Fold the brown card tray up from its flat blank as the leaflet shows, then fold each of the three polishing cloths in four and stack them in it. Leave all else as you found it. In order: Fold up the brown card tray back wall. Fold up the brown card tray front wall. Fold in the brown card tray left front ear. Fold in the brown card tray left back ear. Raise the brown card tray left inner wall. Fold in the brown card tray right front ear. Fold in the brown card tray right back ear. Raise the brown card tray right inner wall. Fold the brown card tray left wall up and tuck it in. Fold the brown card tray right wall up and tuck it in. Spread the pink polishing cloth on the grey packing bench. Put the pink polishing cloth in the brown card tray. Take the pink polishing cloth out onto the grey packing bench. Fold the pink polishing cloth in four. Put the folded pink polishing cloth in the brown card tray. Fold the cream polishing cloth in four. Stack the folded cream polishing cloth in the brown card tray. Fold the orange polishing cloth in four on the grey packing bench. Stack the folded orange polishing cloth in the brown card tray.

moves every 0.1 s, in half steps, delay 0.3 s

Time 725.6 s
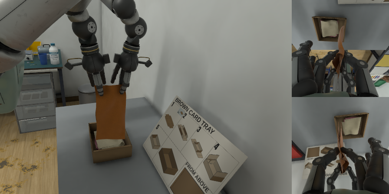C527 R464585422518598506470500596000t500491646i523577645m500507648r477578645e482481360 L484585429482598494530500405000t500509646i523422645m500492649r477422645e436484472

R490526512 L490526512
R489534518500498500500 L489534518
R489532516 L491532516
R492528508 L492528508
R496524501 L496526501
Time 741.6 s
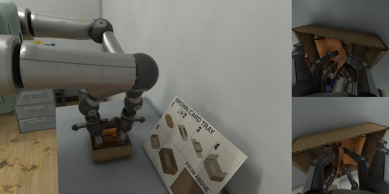C527 R459655436509594534471470591019t500481645i523595635m500518647r477594636e499545369 L480653441472594522529530409019t500519645i523404635m500482646r477406636e457537462

R497498497494500498500t500499500m500501500r500505496 L499498498494500498500t500502500i500497498
R499490498491500495500 L499490498490500497500t500501500
R500482494487500494500i500501499r500504496 L499482496487500494500
R500476494485500496500r500504496 L499478496485500494500
R500474494485500496500t500499500m500501500 L499476496485500496500t500501500m500498500
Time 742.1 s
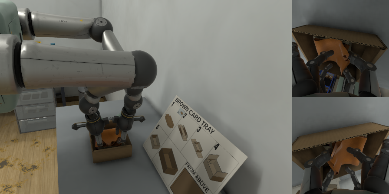C527 R460654436511595528470476592033t500474645i523602630m500525646r477598633e497544373 L480652440474595516530524408033t500526645i523397629m500476646r477398630e456536466

R500464494487500494500e488464528 L499466498488500497500
R501454496491500495500 L498458499490500497500
R499450498493500496500 L498452501492500498500
R499448498492500498500 L498450501492500498500
R499450498492500498500 L496452501492500498500
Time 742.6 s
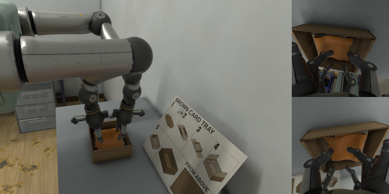C527 R460646434514597517470488595035t500473645i523603629m500526646r477598633e494535379 L480645439478597505530512405035t500527645i523397629m500474646r477398630e452531477

R499452498492500498500 L498456501492500498500
R499470498494500498500 L498472499
L498490499
hold
hold
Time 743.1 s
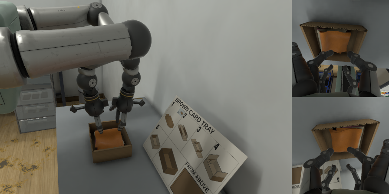C527 R460634434516598511469494595035t500473645i523603629m500526646r477598633e493527381 L480633440480598499531505405036t500527645i523397629m500474646r477398630e448524483

R498498499
hold
hold
hold
hold
hold
